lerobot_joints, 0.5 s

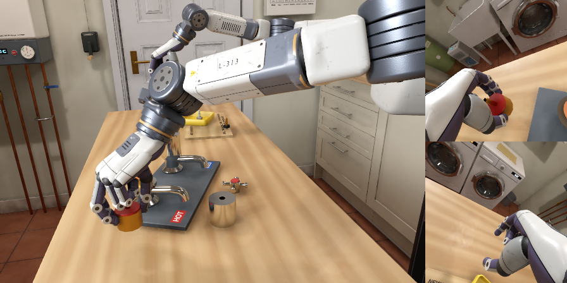R joints 88 16 -72 57 62 -68 29, 759 -74 183, 3 3 -100, 98 21 3, 30, tips 15 15 124, 15 78 125, 6 44 74, -10 40 66, -21 39 60. L joints 104 66 -118 87 59 -63 79, 606 512 70, 0 0 -100, -70 -72 0, 34, tips 15 -20 124, 24 -69 125, 6 -70 125, -10 -40 58, -21 -40 53. Torso joints 694. Base. Camera 340 941 368, 24 -91 -35, -97 -24 -4
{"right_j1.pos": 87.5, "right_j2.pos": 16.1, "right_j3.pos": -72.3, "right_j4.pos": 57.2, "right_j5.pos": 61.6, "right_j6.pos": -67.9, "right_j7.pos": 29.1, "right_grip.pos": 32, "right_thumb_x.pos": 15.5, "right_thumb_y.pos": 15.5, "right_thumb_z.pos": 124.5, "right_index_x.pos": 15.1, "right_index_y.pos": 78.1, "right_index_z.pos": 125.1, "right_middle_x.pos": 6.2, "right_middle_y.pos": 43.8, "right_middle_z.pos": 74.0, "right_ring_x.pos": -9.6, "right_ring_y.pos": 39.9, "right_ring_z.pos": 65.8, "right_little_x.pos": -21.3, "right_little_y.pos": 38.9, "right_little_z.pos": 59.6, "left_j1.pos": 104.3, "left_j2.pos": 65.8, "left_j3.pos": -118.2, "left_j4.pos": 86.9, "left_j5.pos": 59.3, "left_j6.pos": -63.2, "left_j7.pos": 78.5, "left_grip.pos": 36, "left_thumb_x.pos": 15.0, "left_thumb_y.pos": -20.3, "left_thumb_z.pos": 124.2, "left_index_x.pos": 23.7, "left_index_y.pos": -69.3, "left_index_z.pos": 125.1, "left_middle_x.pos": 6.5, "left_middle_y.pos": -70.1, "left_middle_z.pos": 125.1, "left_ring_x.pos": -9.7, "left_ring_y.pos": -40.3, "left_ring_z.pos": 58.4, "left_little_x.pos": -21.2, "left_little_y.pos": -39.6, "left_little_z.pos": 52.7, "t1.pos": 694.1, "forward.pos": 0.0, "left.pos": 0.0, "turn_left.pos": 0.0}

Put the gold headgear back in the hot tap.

{"right_j1.pos": 87.5, "right_j2.pos": 16.2, "right_j3.pos": -72.3, "right_j4.pos": 57.3, "right_j5.pos": 61.7, "right_j6.pos": -67.9, "right_j7.pos": 29.1, "right_grip.pos": 32, "right_thumb_x.pos": 15.4, "right_thumb_y.pos": 15.6, "right_thumb_z.pos": 124.5, "right_index_x.pos": 15.7, "right_index_y.pos": 78.0, "right_index_z.pos": 125.0, "right_middle_x.pos": 6.2, "right_middle_y.pos": 44.0, "right_middle_z.pos": 73.6, "right_ring_x.pos": -9.6, "right_ring_y.pos": 39.9, "right_ring_z.pos": 65.9, "right_little_x.pos": -20.9, "right_little_y.pos": 39.0, "right_little_z.pos": 59.1, "left_j1.pos": 106.5, "left_j2.pos": 46.2, "left_j3.pos": -115.9, "left_j4.pos": 76.5, "left_j5.pos": 70.8, "left_j6.pos": -95.2, "left_j7.pos": 114.8, "left_grip.pos": 20, "left_thumb_x.pos": 16.0, "left_thumb_y.pos": -41.2, "left_thumb_z.pos": 119.1, "left_index_x.pos": 22.7, "left_index_y.pos": -58.9, "left_index_z.pos": 123.1, "left_middle_x.pos": 5.9, "left_middle_y.pos": -60.7, "left_middle_z.pos": 122.1, "left_ring_x.pos": -9.7, "left_ring_y.pos": -41.6, "left_ring_z.pos": 56.1, "left_little_x.pos": -21.5, "left_little_y.pos": -41.5, "left_little_z.pos": 51.1, "t1.pos": 694.1, "forward.pos": 0.1, "left.pos": -0.2, "turn_left.pos": 0.0}
